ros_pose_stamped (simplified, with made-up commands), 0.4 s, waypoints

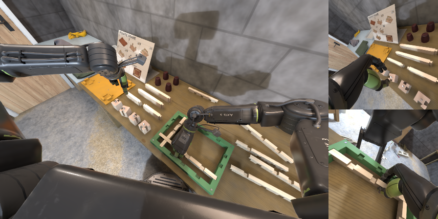R 275 -45 32, -2 -5 -100, -89 45 0, 16, tips 15 31 125, 21 62 126, 4 62 125, -10 40 67, -21 39 59. L 440 264 254, 0 0 -100, -87 -50 0, 28, tips 15 -25 125, 23 -68 126, 7 -68 126, -10 -40 66, -22 -39 60. Base. Camera 96 15 600, 59 11 -80, 19 -98 0
right_pose: {position: {x: 0.2746, y: -0.0451, z: 0.0322}, orientation: {x: 0.526, y: -0.850, z: 0.017, w: 0.023}}
right_gripper: {position: 0.0158}
right_thumb: {thumb_x: 0.0153, thumb_y: 0.0312, thumb_z: 0.1253}
right_index: {index_x: 0.0206, index_y: 0.0623, index_z: 0.1257}
right_middle: {middle_x: 0.0042, middle_y: 0.0617, middle_z: 0.1253}
right_ring: {ring_x: -0.0099, ring_y: 0.0402, ring_z: 0.0666}
right_little: {little_x: -0.0208, little_y: 0.0392, little_z: 0.0594}
left_pose: {position: {x: 0.4401, y: 0.2640, z: 0.2542}, orientation: {x: -0.865, y: 0.501, z: -0.001, w: 0.001}}
left_gripper: {position: 0.0275}
left_thumb: {thumb_x: 0.0154, thumb_y: -0.0254, thumb_z: 0.1248}
left_index: {index_x: 0.0233, index_y: -0.0677, index_z: 0.1257}
left_middle: {middle_x: 0.0065, middle_y: -0.0682, middle_z: 0.1255}
left_ring: {ring_x: -0.0098, ring_y: -0.0400, ring_z: 0.0664}
left_little: {little_x: -0.0215, little_y: -0.0388, little_z: 0.0601}
base: {forward: 0.0000, left: 0.0000, turn_left: 0.000}

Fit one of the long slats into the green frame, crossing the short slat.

right_pose: {position: {x: 0.2742, y: -0.0459, z: 0.0459}, orientation: {x: 0.527, y: -0.850, z: 0.016, w: 0.023}}
right_gripper: {position: 0.0302}
right_thumb: {thumb_x: 0.0154, thumb_y: 0.0234, thumb_z: 0.1243}
right_index: {index_x: 0.0220, index_y: 0.0689, index_z: 0.1250}
right_middle: {middle_x: 0.0052, middle_y: 0.0691, middle_z: 0.1252}
right_ring: {ring_x: -0.0107, ring_y: 0.0403, ring_z: 0.0661}
right_little: {little_x: -0.0213, little_y: 0.0388, little_z: 0.0593}
left_pose: {position: {x: 0.4399, y: 0.2638, z: 0.2544}, orientation: {x: -0.865, y: 0.501, z: -0.001, w: 0.001}}
left_gripper: {position: 0.0278}
left_thumb: {thumb_x: 0.0155, thumb_y: -0.0255, thumb_z: 0.1248}
left_index: {index_x: 0.0229, index_y: -0.0676, index_z: 0.1257}
left_middle: {middle_x: 0.0065, middle_y: -0.0684, middle_z: 0.1255}
left_ring: {ring_x: -0.0099, ring_y: -0.0404, ring_z: 0.0662}
left_little: {little_x: -0.0213, little_y: -0.0389, little_z: 0.0597}
base: {forward: -0.0001, left: 0.0000, turn_left: 0.000}
